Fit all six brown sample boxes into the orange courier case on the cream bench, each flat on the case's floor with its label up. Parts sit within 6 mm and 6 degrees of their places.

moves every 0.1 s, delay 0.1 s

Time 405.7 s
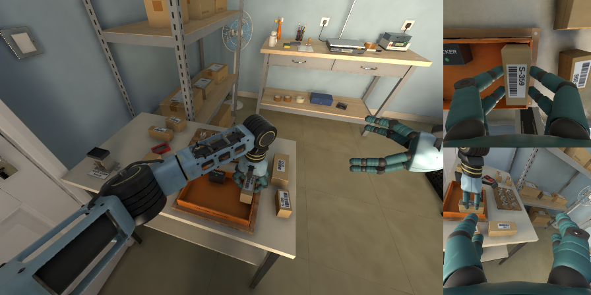C543 R591572332431533564551459576112t519434631i519566631m481566631r481434631e608600239 L523620335501600500595499468033t519524630i519475630m481475630r481524630e458572294

L502514501
L501514500
L500510499
hold
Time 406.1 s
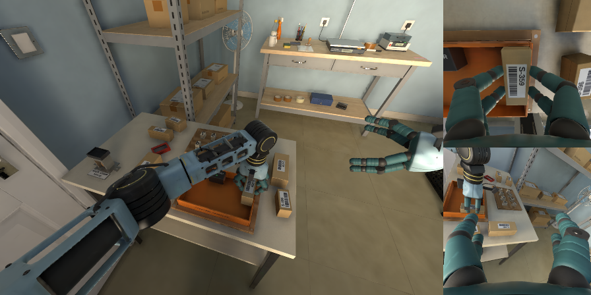C543 R591572332431533564551459576112t519434631i519566631m481566631r481434631e608601239 L524625336501600500595500468033t519524630i519475630m481475630r481524630e460573293

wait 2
Lt500493498i500513497m500512497r500489497
L499499499t499500500i500501500m500500501r500501500
Lt500502500i500498500m500498500r500502500
L499497499t500504500i500496500m500496500r500504500
L499491499t500511500i500490500m500490499r500510500
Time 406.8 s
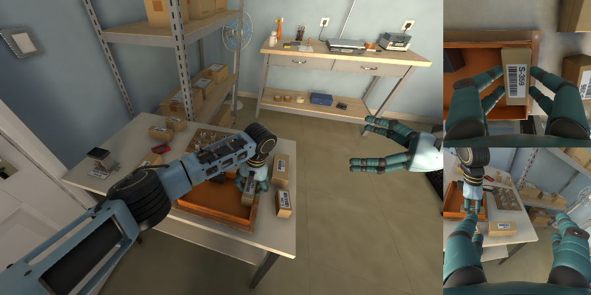C543 R591572332431533564551459576112t519434631i519566631m481566631r481434631e608600239 L525626336501600500595500468037t518526630i519472631m481473631r481526630e460574293

L497483499t500523501i500476500m500477500r500523501e498491504
L488469500502500500500t500528501i500472500m500472500r500529501e486487508
L474460501505500501500
L452462503509500501500t500511500
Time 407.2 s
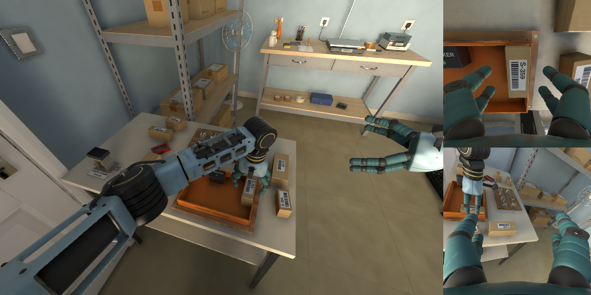C543 R591572332431533564551459576112t519434631i519566631m481566631r481434631e607601239 L523620336501600502595500468085t518550632i519450632m481451631r481549632e458572294

L434473505512499502500i500496500
L421484506513499502500m500498500
L416491507514499503500
L416495507514499503500e422503485
